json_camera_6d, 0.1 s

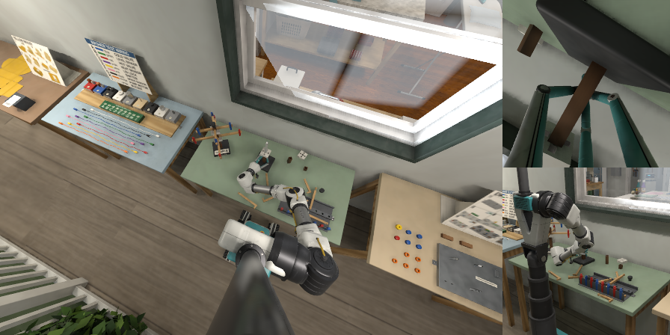R 113 -103 1250, 55 -64 54, -82 -52 23, 24, tips 0 -1 193, -23 -5 189, 25 -16 182. Base. Camera 1179, 0 -38 -92
{"arm": {"position": [0.113, -0.103, 1.250], "rotation": [-0.136, 0.573, 0.808, -0.825, -0.517, 0.228], "gripper": 0.024, "thumb": [0.000, -0.001, 0.193], "index": [-0.023, -0.005, 0.189], "middle": [0.025, -0.016, 0.182]}, "base": [0.000, 0.000, 0.000]}

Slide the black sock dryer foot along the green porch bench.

{"arm": {"position": [0.086, -0.082, 1.242], "rotation": [-0.141, 0.565, 0.813, -0.823, -0.523, 0.221], "gripper": 0.061, "thumb": [0.000, 0.020, 0.183], "index": [-0.041, -0.024, 0.171], "middle": [0.037, -0.021, 0.175]}, "base": [0.000, 0.000, 0.000]}
